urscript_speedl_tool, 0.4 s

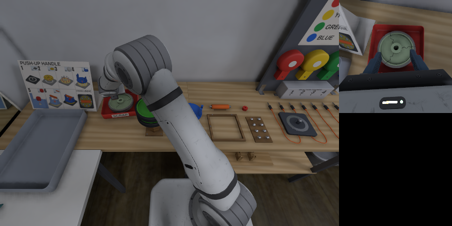R -300 582 613, -19 77 61, 96 0 29, 66. Base. Camera 742, 0 78 63, 100 0 0

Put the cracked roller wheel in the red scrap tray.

speedl(in_tool([-0.003, -0.001, -0.017, 0.00, 0.00, 0.00]), a=5)
rq_move(101)
set_base([0.000, 0.000, 0.000])
